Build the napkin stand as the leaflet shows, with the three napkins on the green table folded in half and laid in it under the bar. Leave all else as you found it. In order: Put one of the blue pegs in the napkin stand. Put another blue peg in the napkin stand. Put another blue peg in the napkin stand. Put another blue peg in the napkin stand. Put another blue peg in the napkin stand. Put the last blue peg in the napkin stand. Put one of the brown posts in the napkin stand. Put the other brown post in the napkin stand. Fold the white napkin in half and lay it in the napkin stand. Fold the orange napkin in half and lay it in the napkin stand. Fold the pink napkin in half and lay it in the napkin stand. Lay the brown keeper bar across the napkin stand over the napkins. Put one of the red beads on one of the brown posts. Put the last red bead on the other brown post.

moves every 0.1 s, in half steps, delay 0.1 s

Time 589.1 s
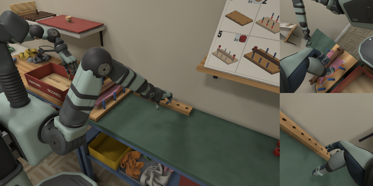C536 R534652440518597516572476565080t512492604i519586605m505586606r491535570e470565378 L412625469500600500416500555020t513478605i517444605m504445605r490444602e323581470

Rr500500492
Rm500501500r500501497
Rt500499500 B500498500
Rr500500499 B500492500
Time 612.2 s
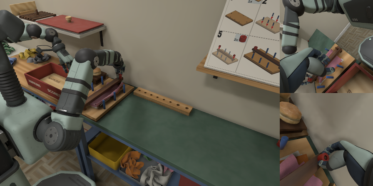C536 R470654510497600502524498597020t514521605i520553605m506555604r492537547e450582418 L408625471500600500417500555020t513478605i517444605m504445605r490444602e320581472

R500496497t500504499i500498499m500498499
R500498497t500499500i500501500m500500499
Rm500501500
R500496494t500500499i500501500m500501500
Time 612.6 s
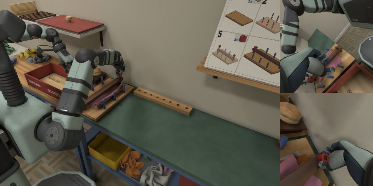C536 R470653510497600501524499597023t514519605i520554605m506556604r492537547e450582418 L409625471500600499417500555020t513478605i517444605m504445605r490444602e320581472

R501498493t500500499i500501500m500501500
Rt500497500i500504500m500504500
R503496497t500493500i499510500m500508500r500499503
R501490499m500508501r500498505
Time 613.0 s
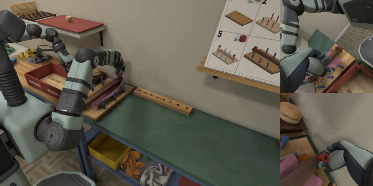C536 R470653509497600502524499597028t513518604i520557605m506559605r492537547e450581418 L409625471500600500417500555020t513478605i517444605m504445605r490444602e320581472

R500482497t499497500i500506500m500504501r500498506
R497472494r500499505
R497464492501500499500i501500500
R497466489500500497500t500501500
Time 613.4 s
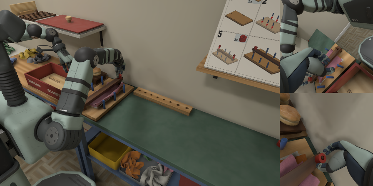C536 R470649509497600502524499597039t513513604i520565606m506565606r492534554e449579416 L409625471500600500417500555020t513478605i517444605m504445605r490444602e320581472

R496472487499500496500r500499501
R496478487
R497484489500500497500
R499490493
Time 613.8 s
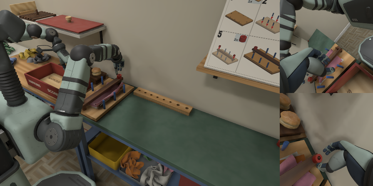C536 R470643507500600501524499597038t513514604i520565606m506565606r492534555e447576413 L408625471500600500417500555020t513478605i517444605m504445605r490444602e320581472

hold
hold
R507500490t500499500i500501500m500501500
R514498480503504500500
